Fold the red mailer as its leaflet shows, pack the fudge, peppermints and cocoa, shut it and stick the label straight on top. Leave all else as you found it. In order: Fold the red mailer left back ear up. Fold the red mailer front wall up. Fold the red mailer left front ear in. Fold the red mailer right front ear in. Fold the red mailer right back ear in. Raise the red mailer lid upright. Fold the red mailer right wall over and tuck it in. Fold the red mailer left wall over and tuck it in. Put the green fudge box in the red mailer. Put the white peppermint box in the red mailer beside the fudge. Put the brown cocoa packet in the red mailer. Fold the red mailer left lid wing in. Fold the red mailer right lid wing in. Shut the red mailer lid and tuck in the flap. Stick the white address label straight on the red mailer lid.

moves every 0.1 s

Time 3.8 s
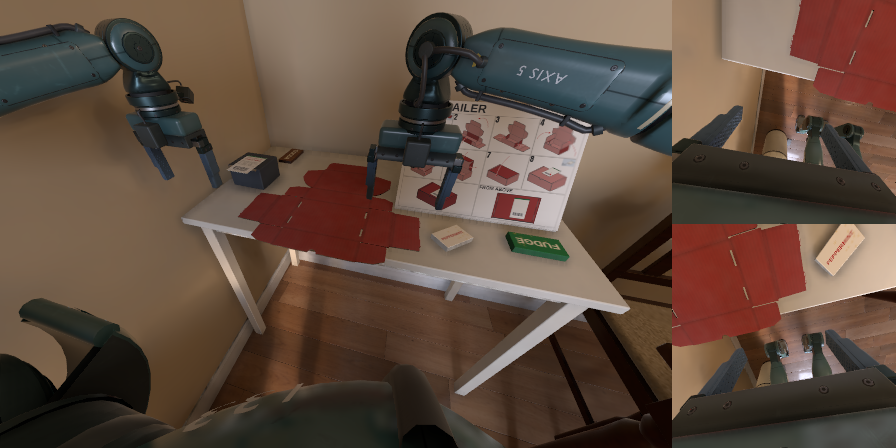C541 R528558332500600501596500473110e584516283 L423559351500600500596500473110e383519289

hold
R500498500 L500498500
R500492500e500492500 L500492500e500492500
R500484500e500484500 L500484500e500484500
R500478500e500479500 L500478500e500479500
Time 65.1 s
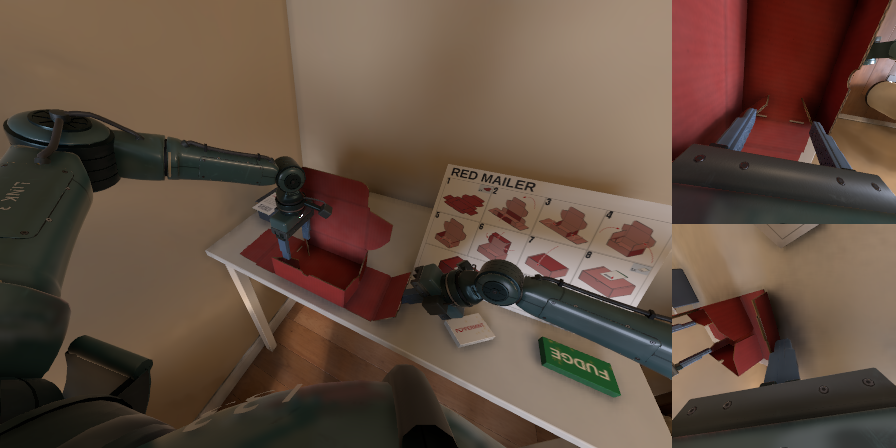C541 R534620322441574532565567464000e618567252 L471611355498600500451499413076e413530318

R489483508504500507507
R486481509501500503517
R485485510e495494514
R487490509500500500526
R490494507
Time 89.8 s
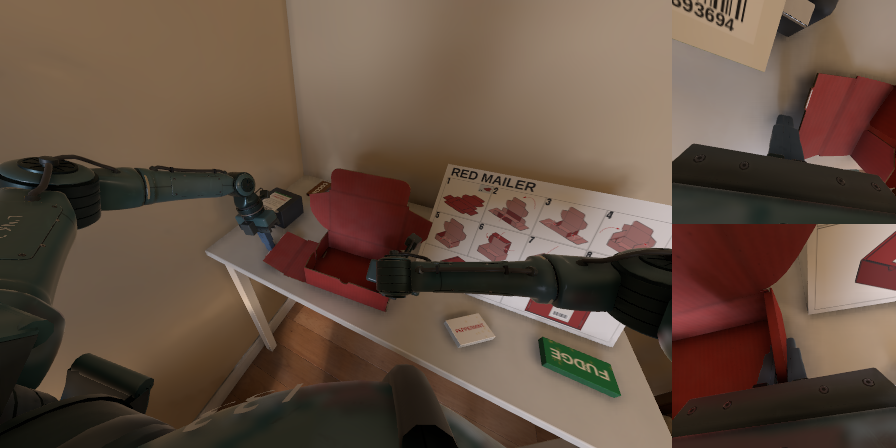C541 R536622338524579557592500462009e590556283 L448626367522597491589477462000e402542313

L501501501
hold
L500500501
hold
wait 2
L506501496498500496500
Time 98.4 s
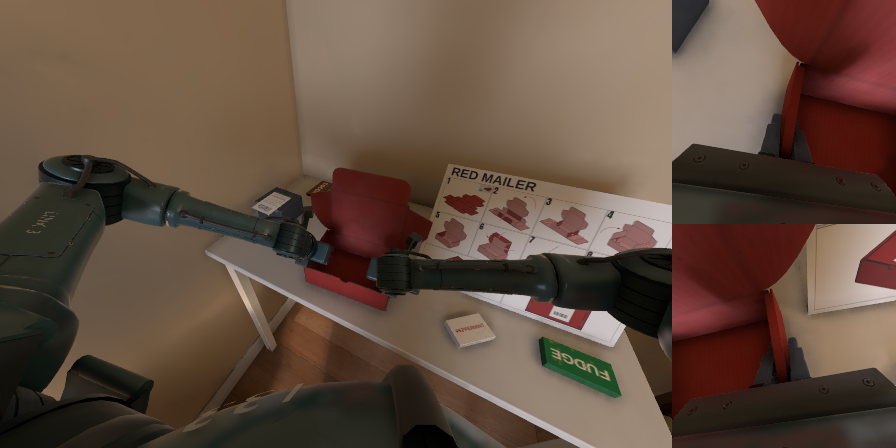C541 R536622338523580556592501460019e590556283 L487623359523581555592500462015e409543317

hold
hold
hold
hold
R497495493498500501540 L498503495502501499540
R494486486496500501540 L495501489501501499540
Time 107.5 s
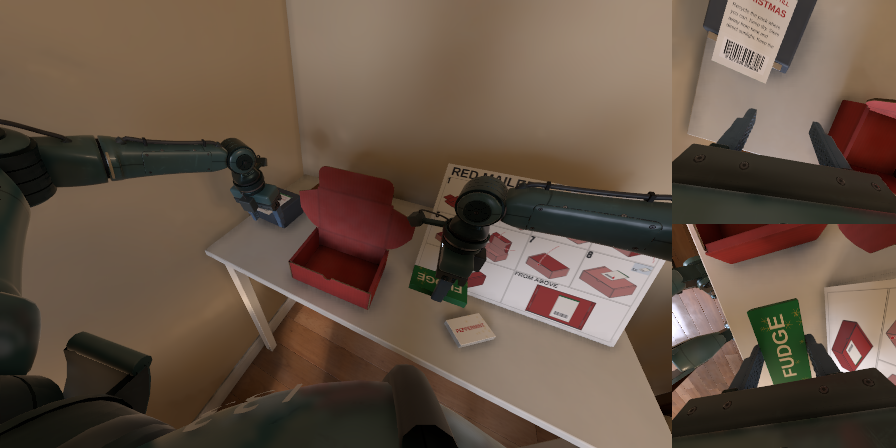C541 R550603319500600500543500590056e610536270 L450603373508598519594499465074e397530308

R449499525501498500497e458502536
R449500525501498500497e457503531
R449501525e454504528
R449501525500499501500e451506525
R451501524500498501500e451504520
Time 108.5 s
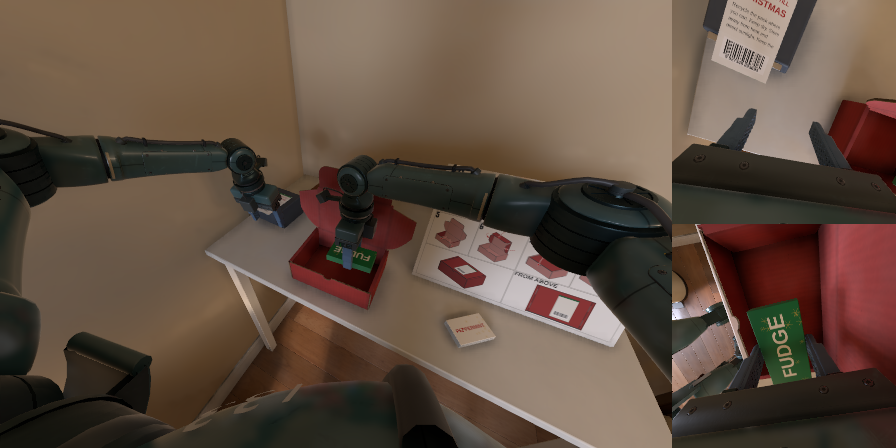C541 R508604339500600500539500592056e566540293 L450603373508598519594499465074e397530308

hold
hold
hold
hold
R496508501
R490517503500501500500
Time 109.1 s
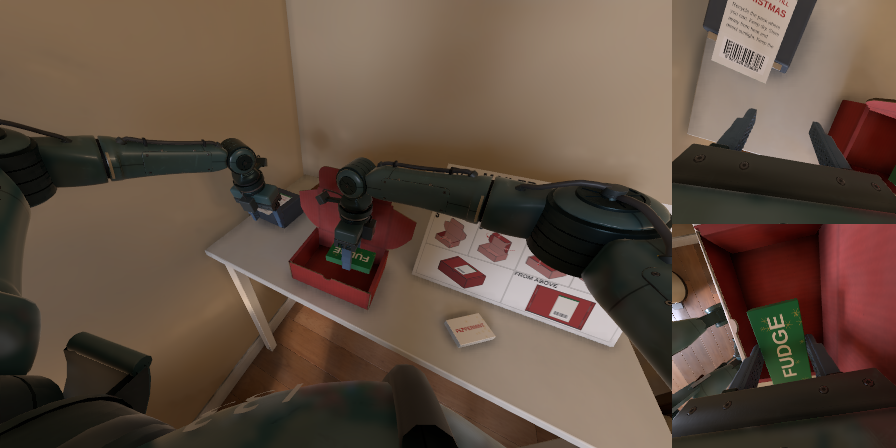C541 R507606340500600500539500592056e566541293 L450603373508598519594499465074e397530308

R484527505500503500500
R482533507501504500500
R485532505
R490526503500501500500e483513499
R496520502500501500500
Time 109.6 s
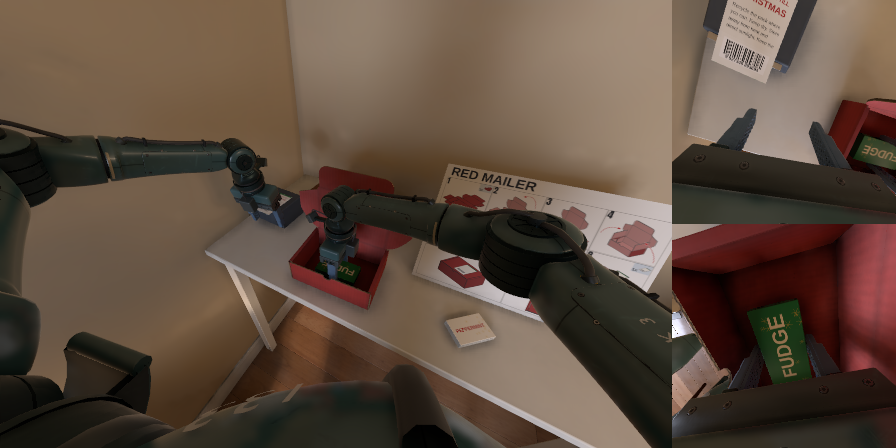C541 R499622342500600500543500590056e554550293 L450603373508598519594499465074e397530308

R499514501500500500513
R500509499500500500500
hold
hold
hold
hold
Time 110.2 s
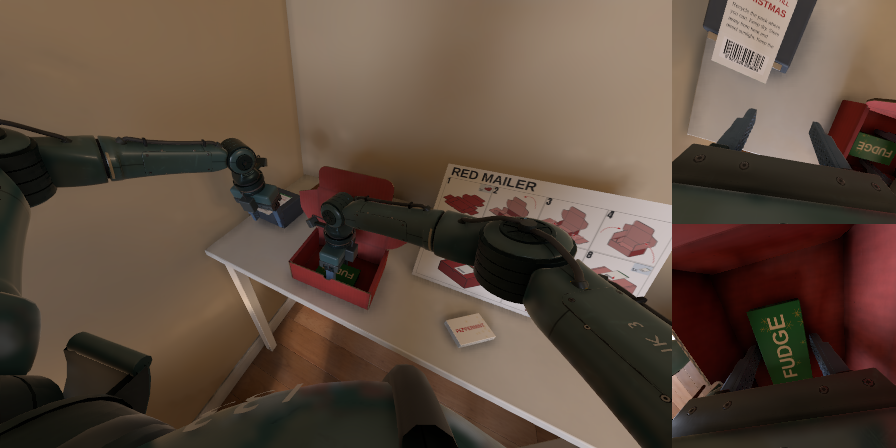C541 R499625342500600500544500590069e553552293 L450603373508598519594499465074e397530308

R500488501
R500475501
R500461500
R503455498500499500506e512472501
R521465489500497500500
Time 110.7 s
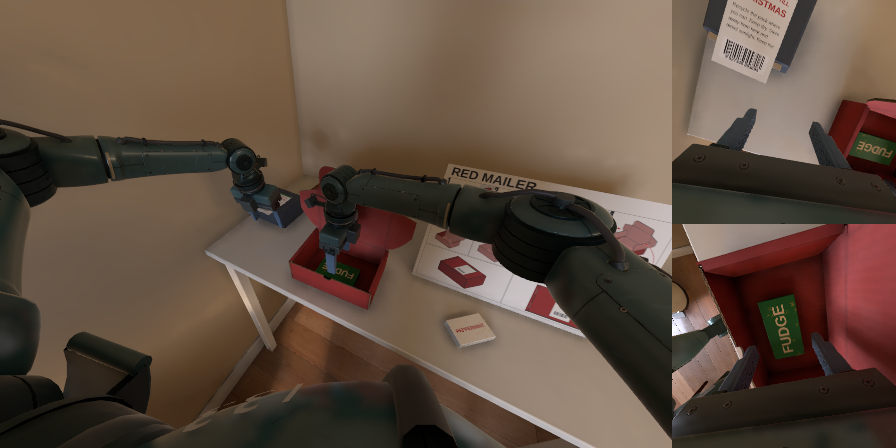C541 R501608342500600501542499591075e557544294 L450603373508598519594499465074e397530308

R540481478500495500500
R551492473499494500500
R553498471499493500500e559494483
R555500470499492500500e559492477
R556500470499492500500e557495472
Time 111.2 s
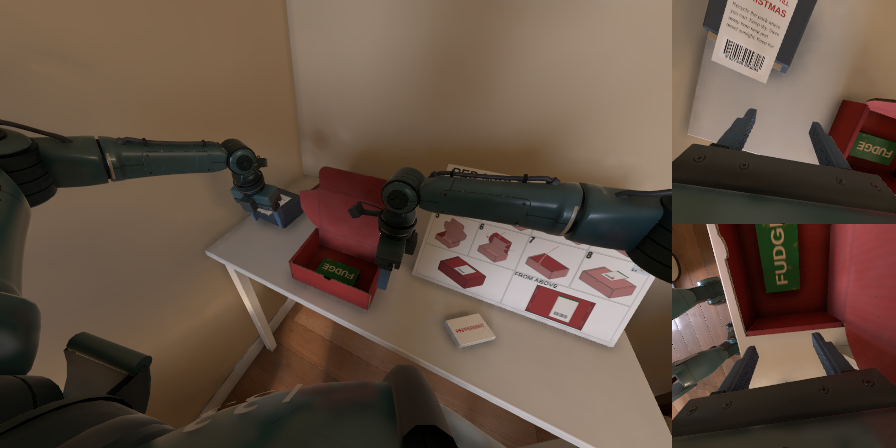C541 R529604327500600501530499595075e588537286 L450603373508598519594499465074e397530308

R556500470499492500500e553498468
R555501470499492500500e549497464
R555505470499488500500e546500460
R554509472500483500500e542502457
R550514475500478500500
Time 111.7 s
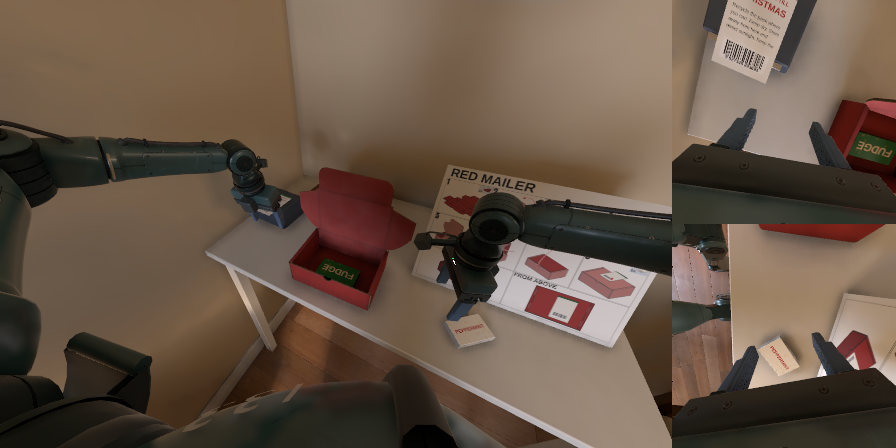C541 R559607311499600501506499600075e614538265 L450604373508598519594499465074e397531308

R544517478499475499500
R531515485499480499500
R518509491500487500500
R509504496500494500500
R503501499
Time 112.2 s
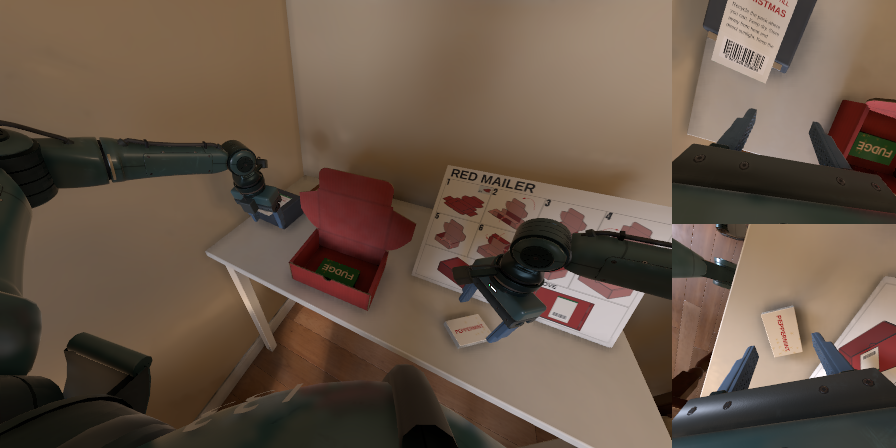C541 R571613305499600500480499598075e623541253 L450604373508598519594499465074e397531308

hold
hold
R502512500500499500500
R505523499
R504524499
R502519499
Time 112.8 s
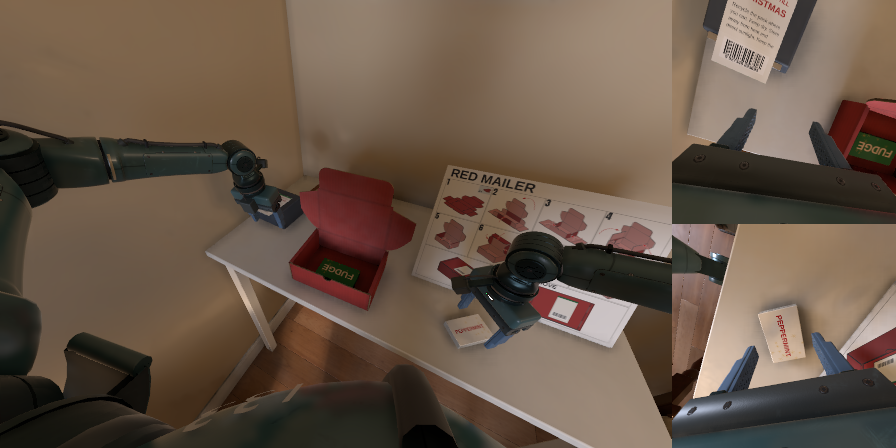C541 R573620305499600500479500598075e623544252 L450604373508598519594499465074e397531308

R500517499
R500516500e498503504
R500510500e498500504
Re500501500
R500499500
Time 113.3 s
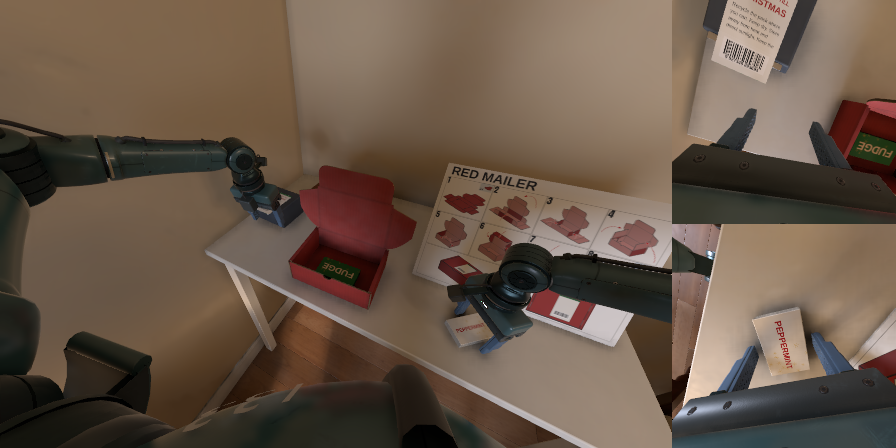C541 R573625305500600500479500598075e622545253 L450603373508598519594499465074e397530308

R500501500500500500497
R500501500500500500497
R500500500500500500497
hold
R500500500500500500497
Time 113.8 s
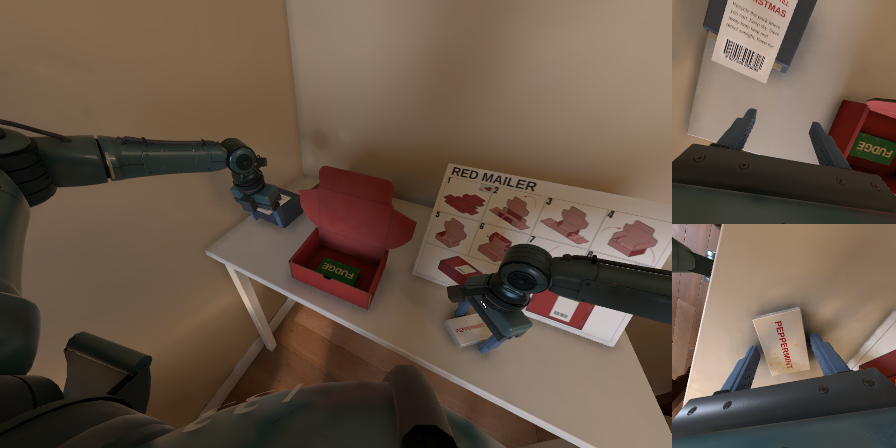C541 R573626305500600500479500598070e622545254 L450603373508598519594499465074e397530308

hold
R500500500500500500497
hold
R500500500500500500497
hold
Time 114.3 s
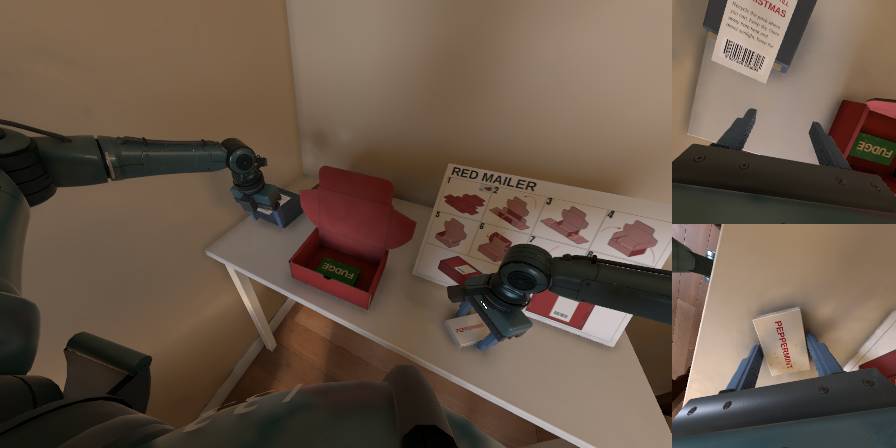C541 R573626305500600500479500598061e622545253 L450603373508598519594499465074e397530308

R500500500500500500497
hold
R500500500500500500497
hold
R500500500500500500497
hold
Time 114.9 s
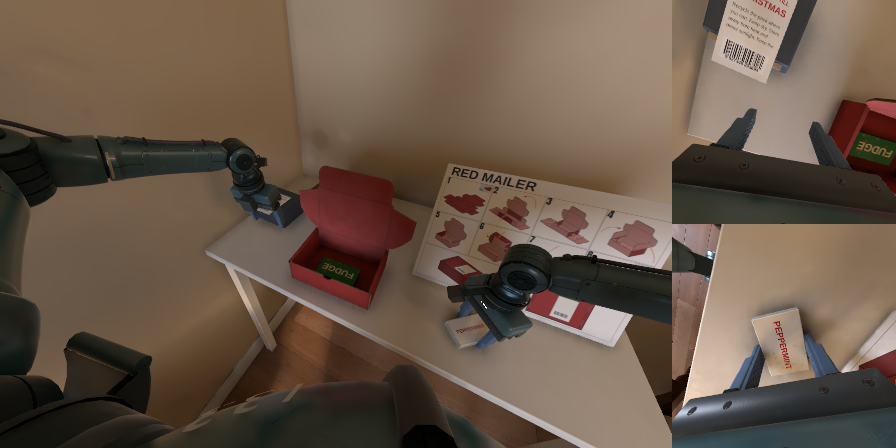C541 R573626305500600500479500598054e622545253 L450603373508598519594499465074e397530308

R500500500500500500497
R500500500500500500497
R500500500500500500497
R500500500500500500497
R500500500500500500497
R500498500500500500497
R500490500500500500497
R499480501500500500497
R496469502500502500497
R490462504500506500497
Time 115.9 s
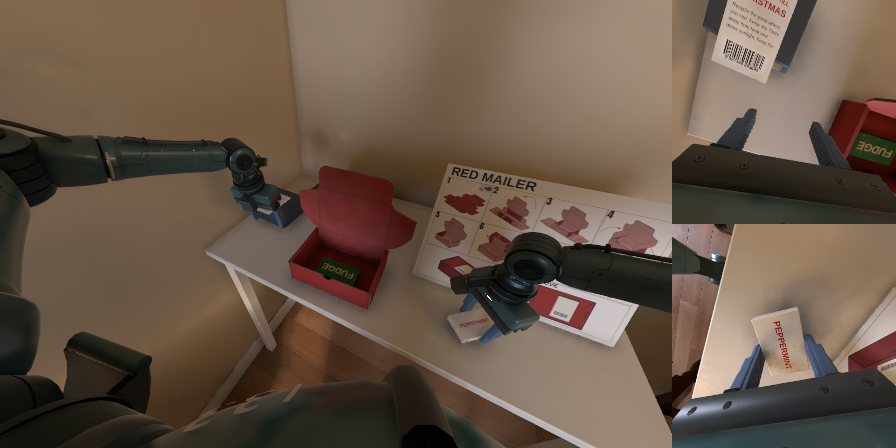C541 R572620305500600500479499598054e623542253 L450603373508598519594499465074e397530308

R475463512500516500497e489482519
R460470519499524500497
R451480524499525499497
R448488526500521500497
R447494527500515500497e458497541
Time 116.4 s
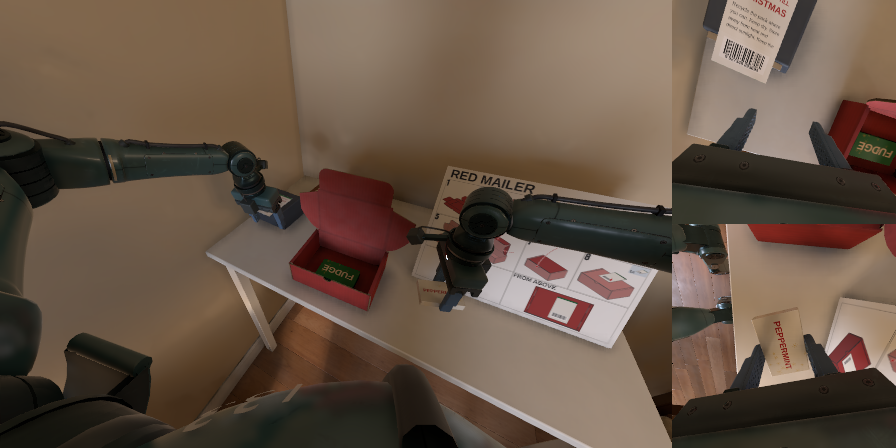C541 R550605315500600500518500598054e610538270 L450605373508598519594499465074e397531308

R448499527500510500497e456500537
R447500528500508500497e453501533
R448501528501507500497
R449502528501507500497
R448502528501507501497
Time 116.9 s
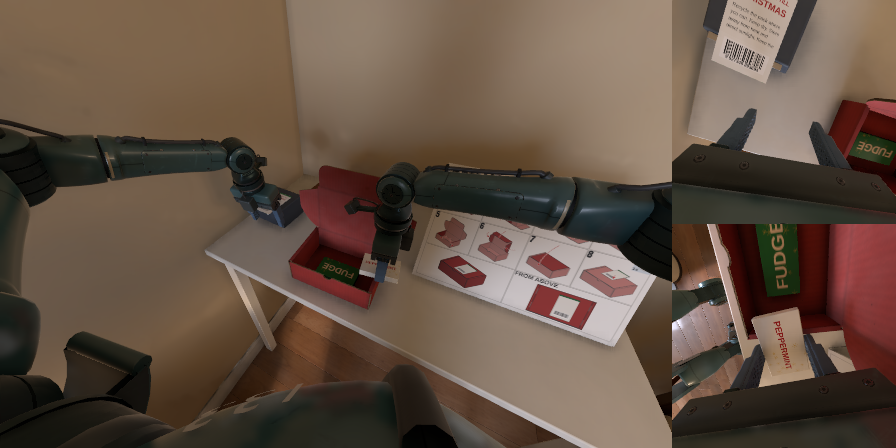C541 R524603329501600500532500595054e582537288 L450603373508598519594499465074e397530308

R450502527501507501497
R454501526501506500497e445503511
R467501519500504500497
R479501513501503500497
R491501506
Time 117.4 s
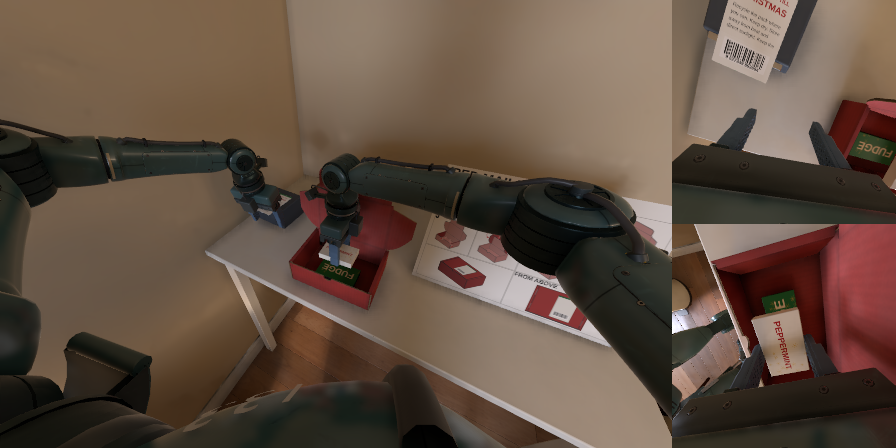C541 R500604342500600500543500590054e557540294 L450604373508598519594499465074e397530308

R498500502500500501497
hold
R501500501500500500500
hold
R500501500500500500497
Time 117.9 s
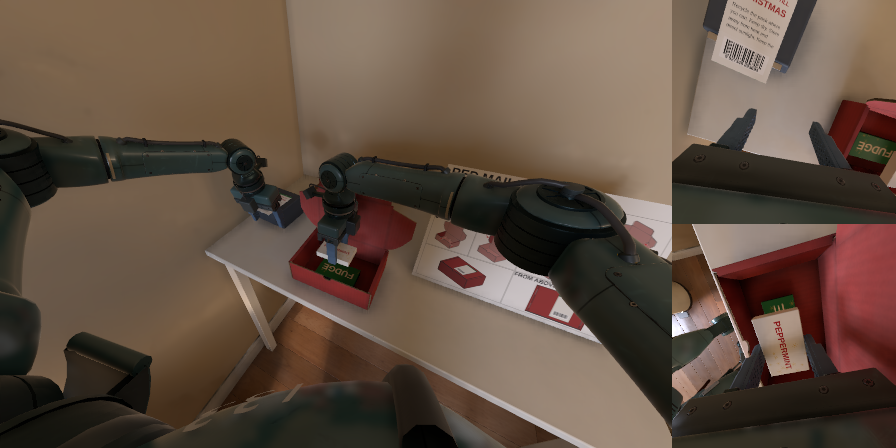C541 R499604343500600500544500590054e556541294 L450604373508598519594499465074e397530308

R500508500500500500497
R500516500500500500497
R500525500
R500529500500500500497
R500525499
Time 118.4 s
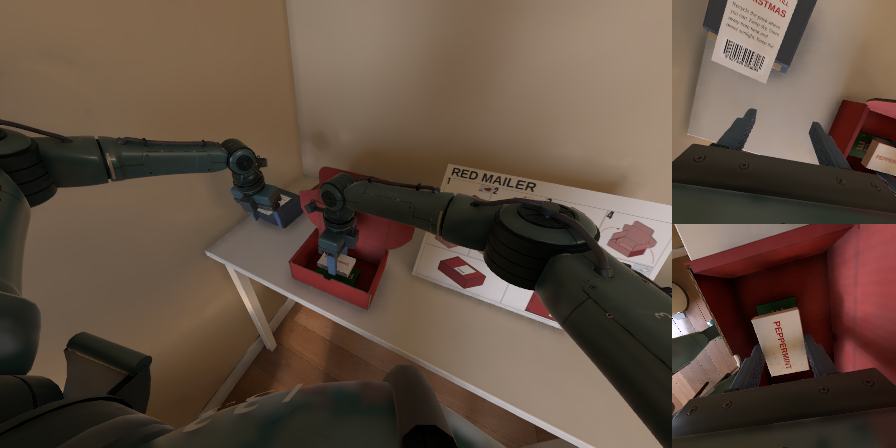C541 R499616342500600500544500590054e555547293 L450604373508598519594499465074e397530308

R500516500501500500497
R500512500501500500497
R500511500500500500513
R500507500
hold
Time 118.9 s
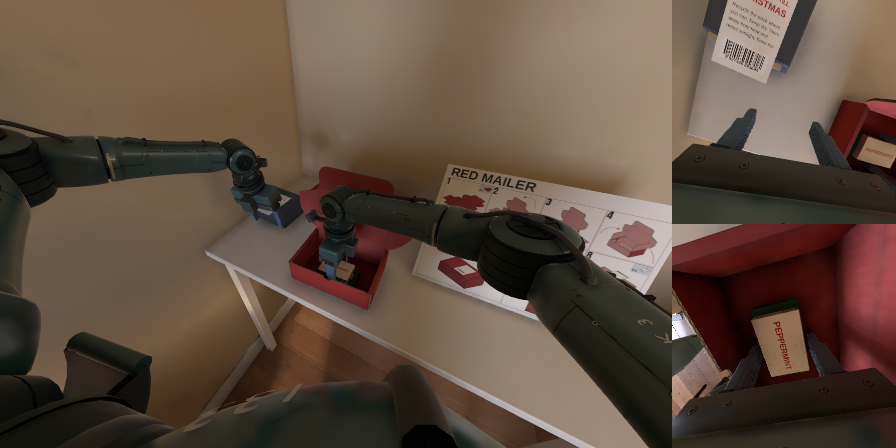C541 R499621342500600500544500590067e554551293 L450604373508598519594499465074e397530308

hold
hold
hold
R500489500e502490501
R501476500
R503464498500501500500
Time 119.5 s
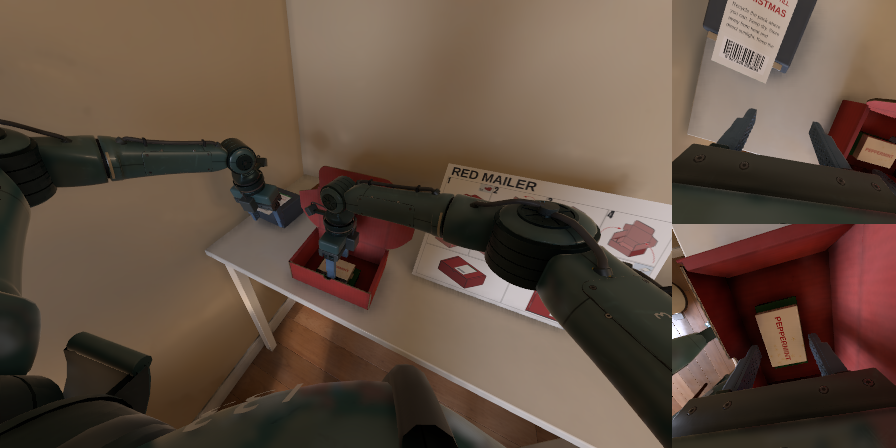C541 R500614342500600501544500590067e555547293 L450603373508598519594499465074e397530308

R506458494501504502463
R516466483502510506500
R526479473502516510500e562485489
R530486470501521514500
R529487473499524516500
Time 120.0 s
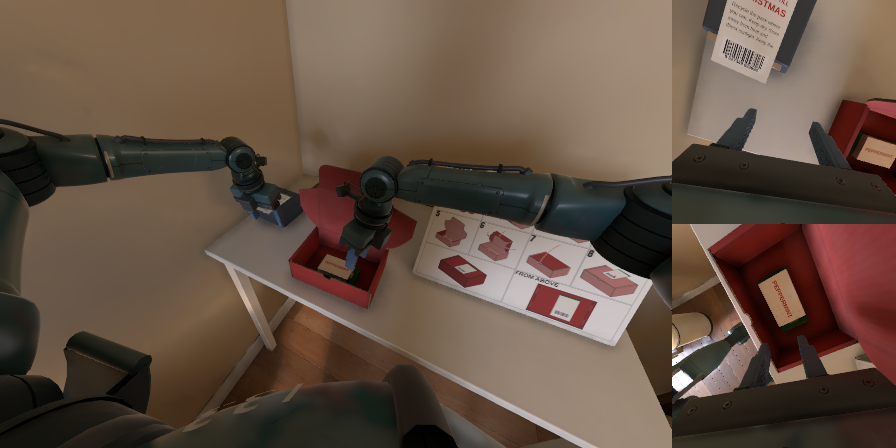C541 R511599331483598506566506575034e580537289 L450602373508598519594499465074e397530308

R526488480496525517500
R523491486495524517500
R521492490494524517500
R520492491493525517500
R519492492493524517500
